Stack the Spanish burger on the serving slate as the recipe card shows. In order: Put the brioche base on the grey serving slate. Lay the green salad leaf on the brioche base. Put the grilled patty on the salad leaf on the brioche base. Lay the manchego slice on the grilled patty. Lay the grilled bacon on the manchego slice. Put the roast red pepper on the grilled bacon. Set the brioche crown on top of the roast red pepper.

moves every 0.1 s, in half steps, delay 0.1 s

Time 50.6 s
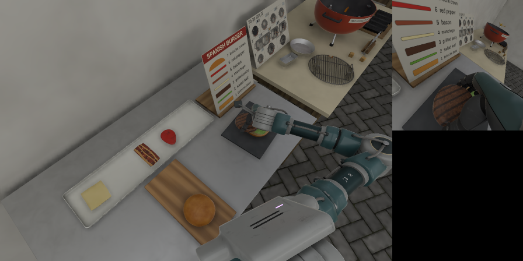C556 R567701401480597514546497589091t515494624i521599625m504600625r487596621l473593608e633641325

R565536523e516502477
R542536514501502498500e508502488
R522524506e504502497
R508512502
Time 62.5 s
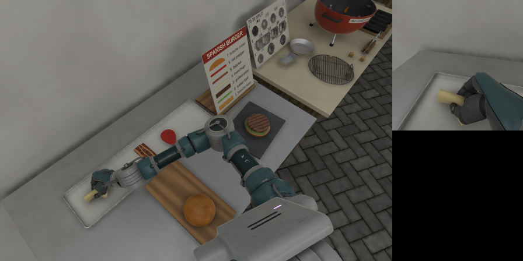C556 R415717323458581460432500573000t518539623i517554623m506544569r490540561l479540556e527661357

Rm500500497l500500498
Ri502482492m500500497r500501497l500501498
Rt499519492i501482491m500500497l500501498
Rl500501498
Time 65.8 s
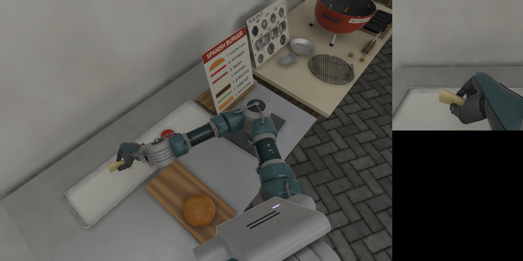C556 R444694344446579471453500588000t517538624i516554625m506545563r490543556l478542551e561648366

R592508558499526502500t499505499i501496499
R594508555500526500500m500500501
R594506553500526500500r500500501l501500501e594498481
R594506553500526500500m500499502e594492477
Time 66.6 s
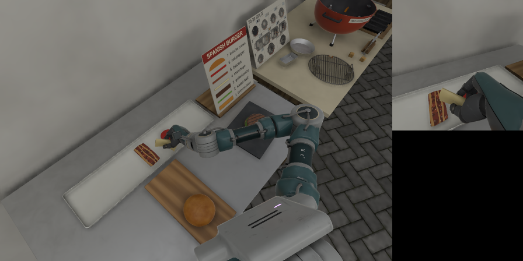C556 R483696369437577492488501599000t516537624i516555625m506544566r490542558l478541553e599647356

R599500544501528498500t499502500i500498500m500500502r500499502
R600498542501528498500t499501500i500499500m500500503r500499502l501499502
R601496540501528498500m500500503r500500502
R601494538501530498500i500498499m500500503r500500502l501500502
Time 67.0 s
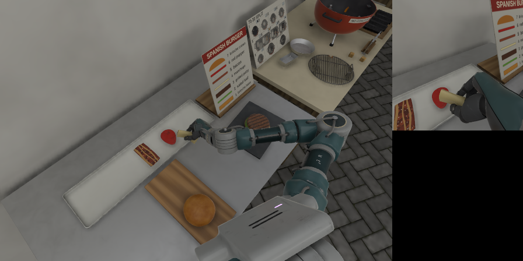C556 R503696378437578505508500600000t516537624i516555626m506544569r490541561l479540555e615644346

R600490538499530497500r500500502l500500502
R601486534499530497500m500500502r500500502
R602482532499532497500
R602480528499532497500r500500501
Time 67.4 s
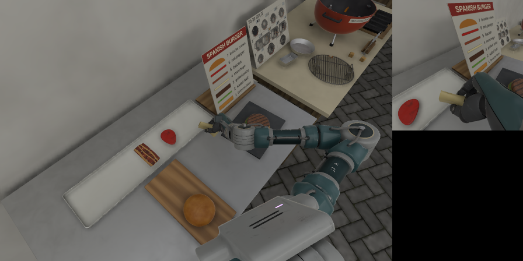C556 R525694387441579518530501596000t515537624i516555625m506544571r490541563l479539557e626640334

R601476525499534497500m500500501
R603476521500534496500i500499500l500500501e537492442
R602474519500536496500r500500501
R603480517497536496500
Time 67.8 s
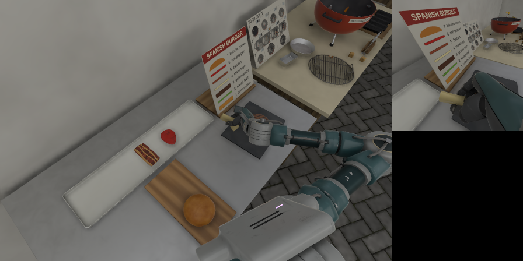C556 R547690393448580531552500586000t515537624i516556626m506544572r490541564l478539558e634638322

R603490517497536496500
R594508517497534496500
R574526516499526497500
R551540514499518497500
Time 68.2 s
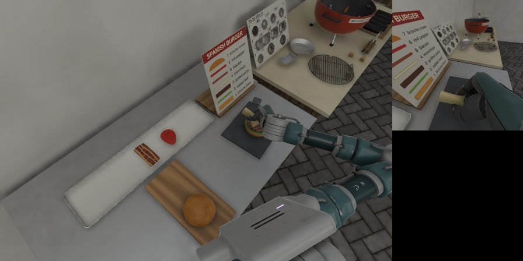C556 R567689397459582541571501571000t515537624i516556626m506544572r490541565l478539559e638636315

R528544511
R518540513
R518536518m500500501
R520528519
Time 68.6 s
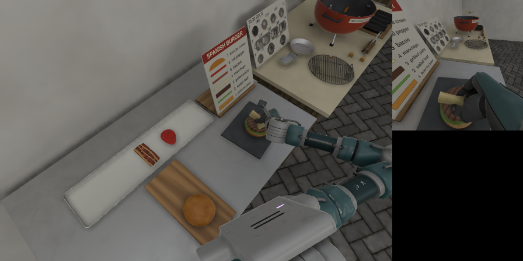C556 R574698400462582543575500567000t515537624i516556626m506544572r490541565l478539559e637635316

R517518515e500510500
R512508508e502508496
R507502504
hold
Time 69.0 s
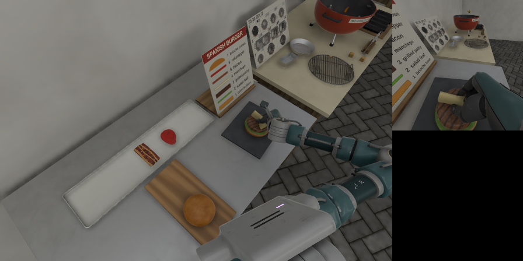C556 R577702403462582543575500567000t515537624i516556626m506544573r490541565l478539559e638636315

hold
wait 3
R496498498
R494498499
hold
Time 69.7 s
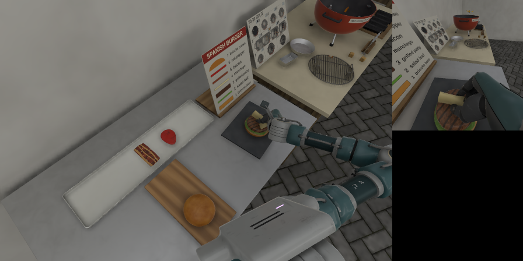C556 R577702403462582543575500567000t515537624i516556626m506544573r490541565l478539559e637637316

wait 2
R501498498t500501500
R501496498t500493501i499507501
Rt500478501i499522501m500500501r500499501l501500501
Rt500469500i499531500
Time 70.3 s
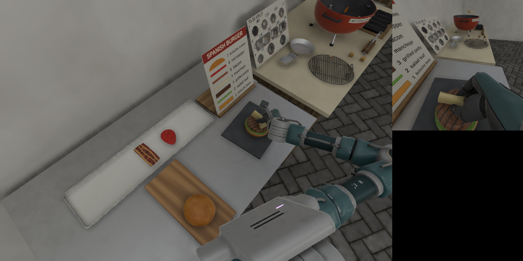C556 R577701403462582543575500567003t515534625i516559626m506544573r490541565l478539559e637636316

Rt501474499i500526499
Rt500485499
R499498497
hold
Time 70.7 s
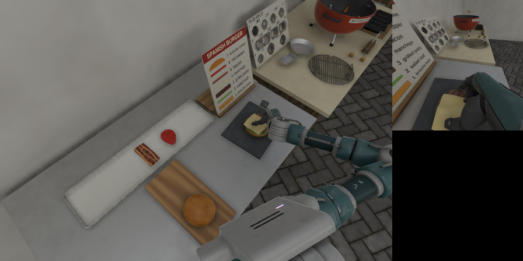C556 R577701403462582543575500567046t515505625i515588626m506544574r490540566l479539559e637636316

hold
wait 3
R499498497
R499496497
R499488497
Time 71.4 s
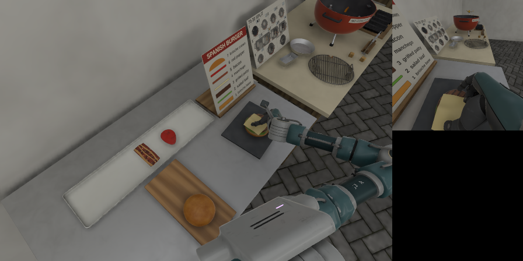C556 R577701403462582543575500567048t515504625i515589626m506544574r490540566l479539559e638636315

R499480497502500501500
R500470496
R504462493503500504500
R508454488506500505500
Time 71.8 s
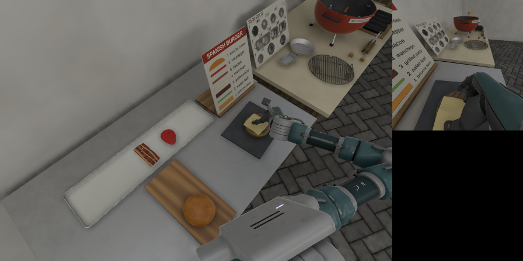C556 R578695403461581543575500567048t515504625i515589626m506544574r490540566l479539559e639636313

R512452484509500509500
R513456482511500510500
R512462484511500510500
R508478488
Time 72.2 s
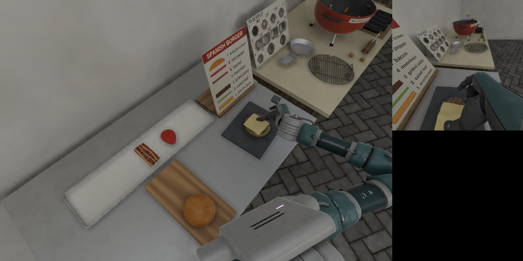C556 R580686400456575549575500567048t515504625i515589626m506544574r490540566l479539559e642635304

R503492495504500502500
hold
hold
R492512503494500495500t501501500i500499500
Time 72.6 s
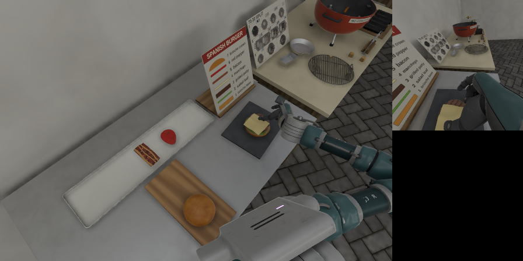C556 R581685399455574550575500567048t515504625i515589626m506544574r490540566l479539559e642635302

R488526507487500489500t501507500i500493500
R484534510486500488500t500511500i500489500
R485534508487500489500t500510500i500490500
R488534507489500490500t500510500i500496500
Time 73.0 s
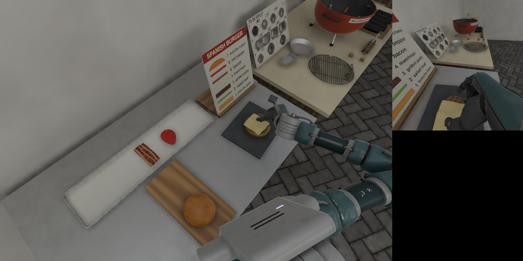C556 R578692401461581543575501567034t515513625i515579626m506544574r490540566l479539559e639635310

R488534505491500491500t500502500i500495500
R491534505493500492500t500502500
R492534503495500493500t500498500i500498500
R496532500495500496500t500507499i500492499m500500499l500500499
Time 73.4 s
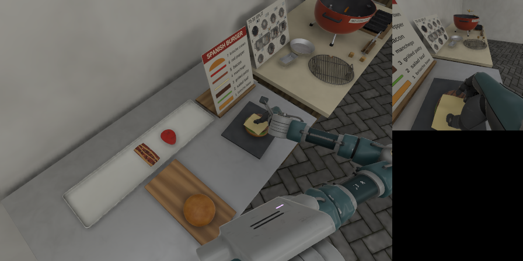C556 R577699402465586538574500567028t515517625i515575626m506544574r490540566l479539559e637635317

R496528498t500502500i500499500m500500501l500499500
R498516499t500506499i500495499m499500500l500499500
Rt500499500i500503500m500500501l500500501
R499498497
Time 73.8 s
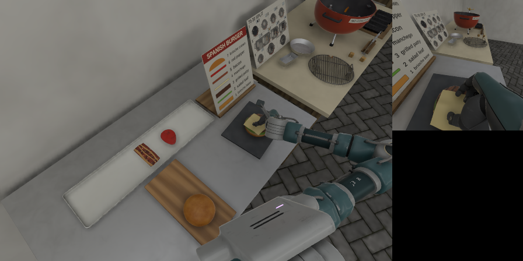C556 R577703402466586537574501567021t515521624i515571625m506544574r490540566l479539559e636636319

hold
hold
R498502499
R498504499
R499506497
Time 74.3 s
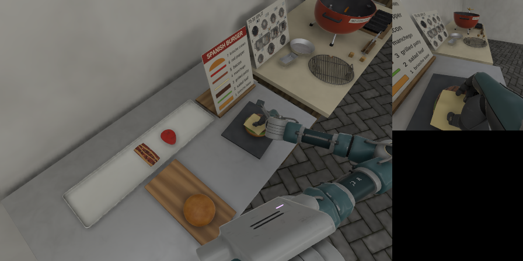C556 R577704402466586537574501567025t515519624i515574625m506544574r490540566l479539560e636636319

R501506498
R499506497
R499506497
R499506497
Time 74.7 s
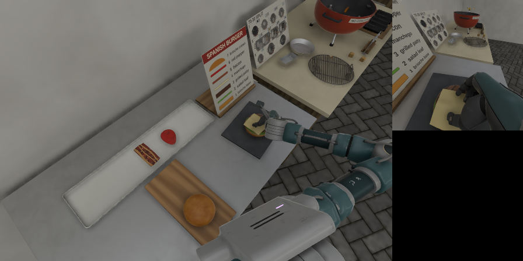C556 R577705402466586537575501567025t515519624i515574625m506544574r490540566l479539560e636636319

R499498497
Ri499500500
hold
hold
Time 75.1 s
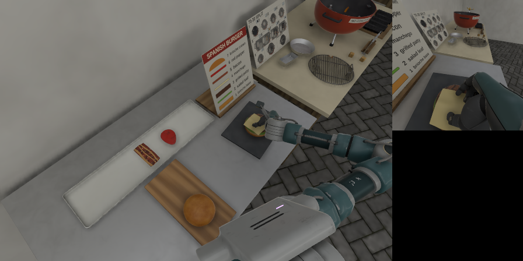C556 R577705402466586537574500567025t515519624i515574625m506544574r490540566l479539560e636636319

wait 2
R498502499
R500504500
R504504502
R507502504i500501500
R510502507
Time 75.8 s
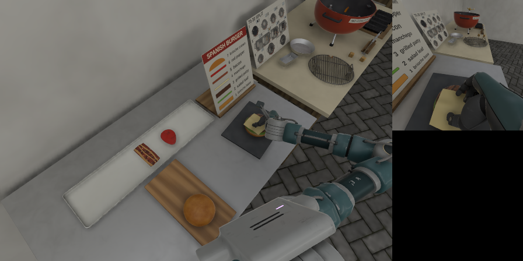C556 R577705403466586537574500567025t516518624i515572625m506544574r490540566l479539560e636635319

R512502508t499501500
R512502508
R511500505t499502500i499504501
R507486504
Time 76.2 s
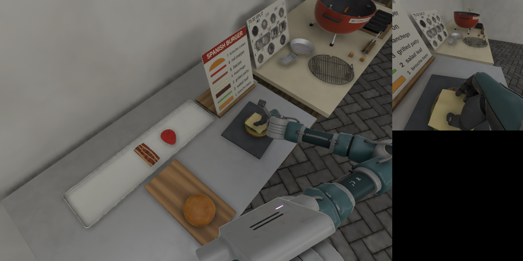C556 R579705405466586537574501567025t516518624i515573625m506544574r490540566l479539560e636635319

R504468502
R498446499i500501500
R497434496t500499500i500499500
R497438496
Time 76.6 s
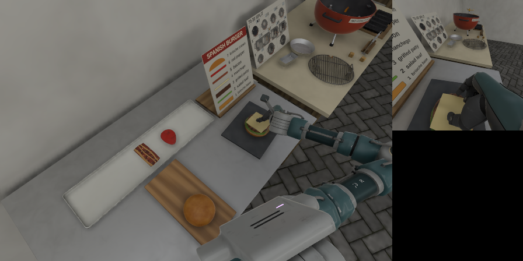C556 R580696405466586537575501567025t515520624i515576626m506544574r490540566l479539560e637634316

R498450499
R498472499
Ri500499499
R499498497
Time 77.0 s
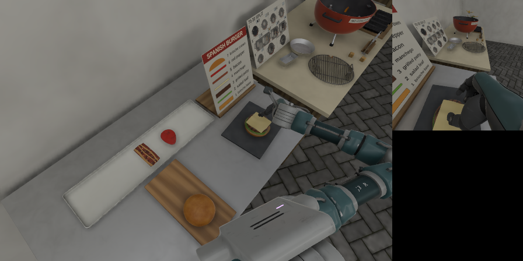C556 R580689405466586537574501567025t515519624i515575625m506544574r490540566l479539560e638634314

hold
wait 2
R479488492502492501500t500494500i500506500
R458476486504484502500t500488500i500512500
R438476481508476506500t500484500i500516500
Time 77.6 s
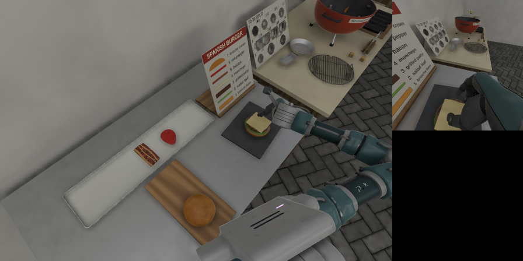C556 R576687404463586536571500571033t515514624i515580625m506544574r490540566l479539560e638634314

R426486479510470512500t500482500i500518500e501510498
R418496476509466513500t500482499i500517500
R414500476509464513500t501484499i501514499
R412506475507464512500i501508498
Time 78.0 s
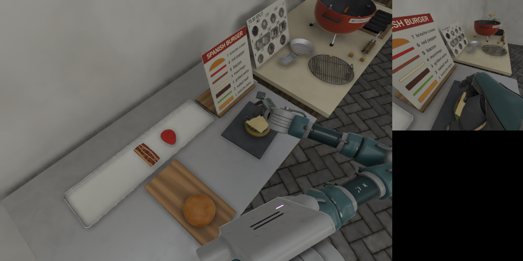C556 R559685399449580532553500585066t515492624i515602625m506544574r490540566l479539560e638635315

R412510475505464512500t500495499
R410512474504464511500
R408510475504462511500
R406510474503462508500
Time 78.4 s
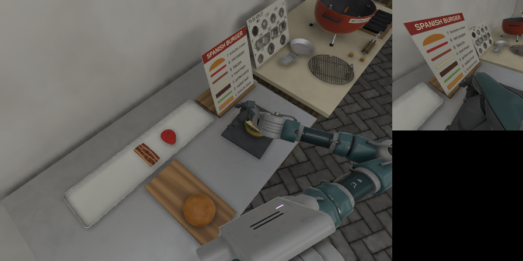C556 R540687394436574519529501596070t515487623i516601625m506544574r490540566l479539560e635637321

R405512476502462505500
R403512475501462503500
R403512475499462502500
R403510475499462502500
